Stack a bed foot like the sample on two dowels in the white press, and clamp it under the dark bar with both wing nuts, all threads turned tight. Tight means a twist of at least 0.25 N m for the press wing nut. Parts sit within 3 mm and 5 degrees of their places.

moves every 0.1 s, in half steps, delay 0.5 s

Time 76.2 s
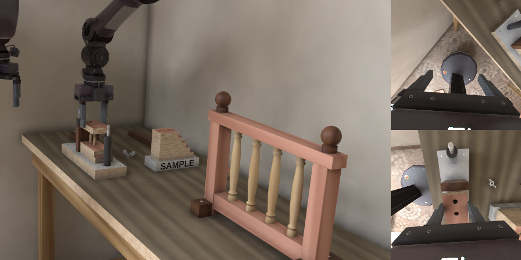C514 R425613662500600500583500555055e465502615 L352602666501600500594499467110e287565606

R499542499
R500526497501502499500
R499512499501502499519
R499504499500500500500
hold
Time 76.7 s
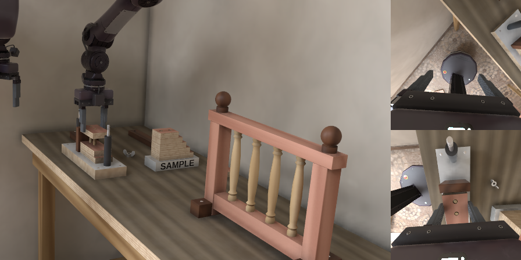C514 R425618662500600499584500555055e464505616 L352602666501600500594499467110e287565606

hold
hold
hold
hold
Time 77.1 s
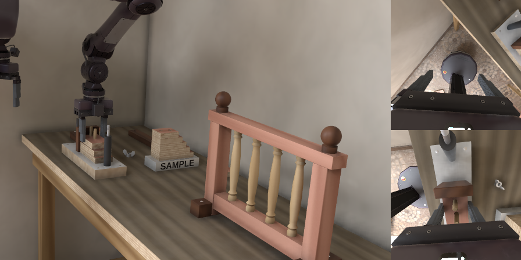C514 R425625662500600500585500553055e463510617 L352602666501600500594499467110e287565605

hold
R499472501e504480499
R500442508e507460499
R506416528
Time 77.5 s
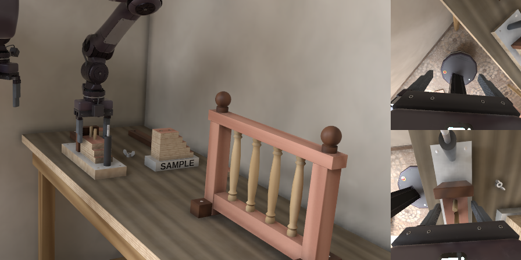C514 R425625662500600500585500553074e463510617 L352602666501600500594499467110e287565605

R511402545
R513398558
R513406558
R510424547
R507446533
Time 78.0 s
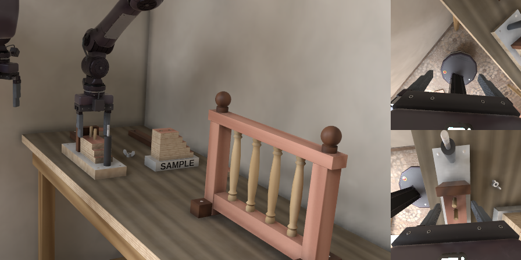C514 R426619663500600500585500553074e463505617 L352602666500600500594499467110e287565606

R503472514
hold
R499500499
hold
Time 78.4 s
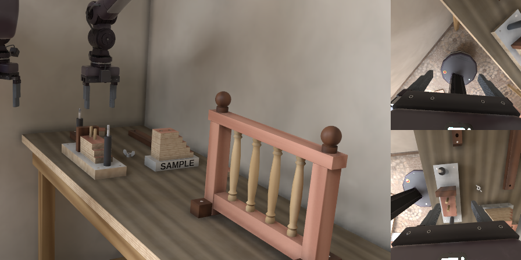C514 R428600673500600500585500553074e462494618 L352602666501600500594499467110e287565605

hold
hold
B503500504
B511500514
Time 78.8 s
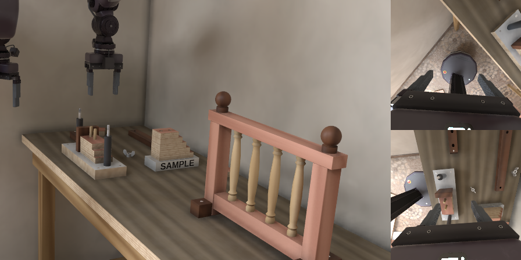C514 R430591679500600500585500553074e461491620 L352602666501600500594499467110e287565605

B522501529
B532502543
B540503553
B545503559
B546503560
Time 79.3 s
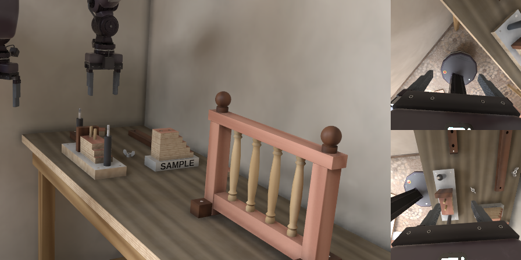C514 R430591679500600500585500553074e461491620 L352602666501600500594499467110e287565606

B542503557
B536503550
B528502539
B518501525
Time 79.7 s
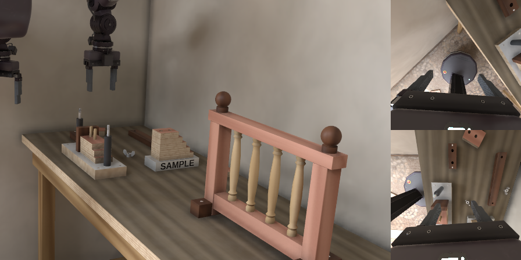C514 R425591696500600500579500562074e463491645 L349601675501600500597500477110e292565610

B507501510
hold
hold
hold
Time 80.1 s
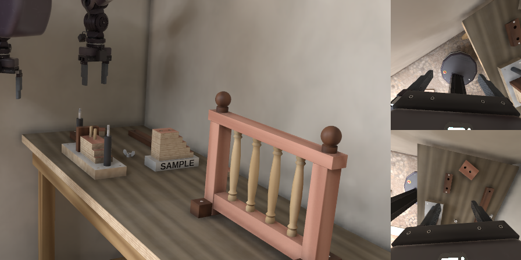C514 R413591730500600499565501576074e460491682 L342602695501600499600499496110e298565617

hold
hold
hold
hold
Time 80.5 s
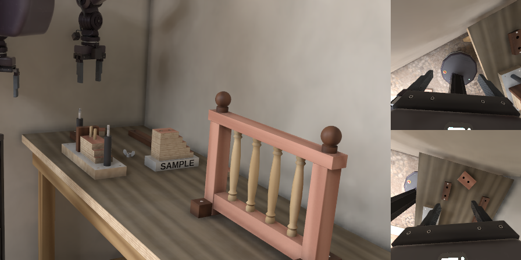C514 R408591736500600500562500579074e458491691 L339602698501600500600499501110e298564619

hold
R500526509500466500503
R500558524500430500506
R501588535500414500500
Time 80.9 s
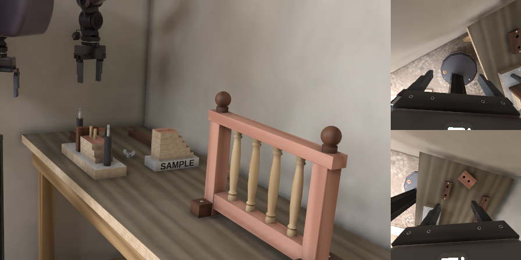C514 R408591736500600500562500579074e458491691 L339602698501600500600499501110e299565619

R501604544500414500508
R502610546502434499500
R503604543503460501503
R502584532503480501500
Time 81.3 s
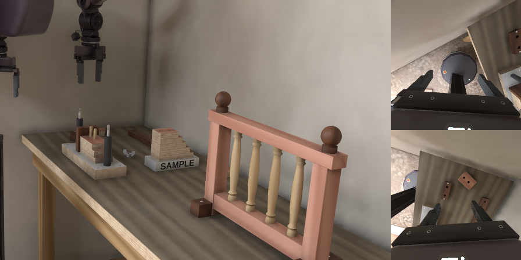C514 R408593737500600500553500585074e456491692 L339602697501600500600499501110e299565619

R501558521
R501530511
hold
hold
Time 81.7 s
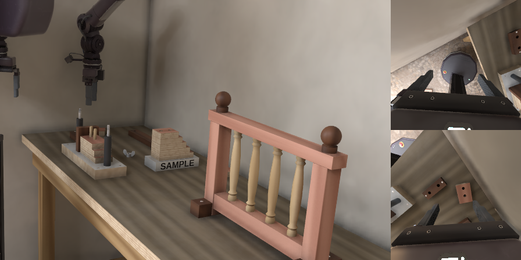C514 R409612745500600499501501600082e444501698 L339602698501600500600499501110e299565619

hold
hold
hold
R498516501498500501500
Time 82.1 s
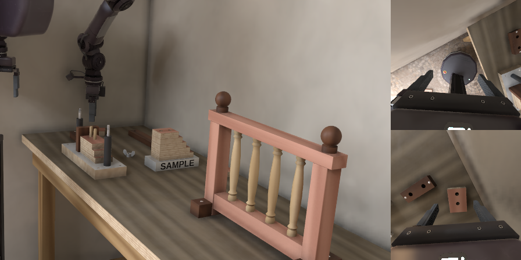C514 R409629752500600500488500599085e436512700 L339602698501600500600499501110e299565619

R497534504
R498542501e471550496
R500542500500500500460e475552490
R501536497500500500460
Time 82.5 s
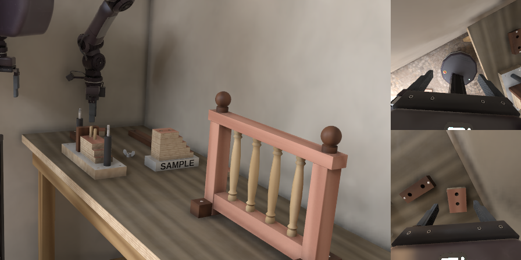C514 R409629752500600500488500599085e436512700 L339602698501600500600499501110e299565619

R501526497502500499460
R499512498
hold
R501498497500500500460
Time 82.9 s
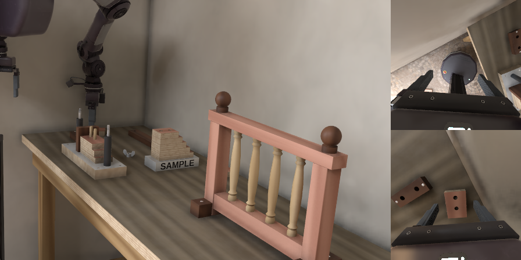C514 R409636753500600499488501599085e431518699 L339602698501600500600499501110e299565619

R501498497500500500460
R501498497500500500490
R501498497500500500490
R500498496500500500490
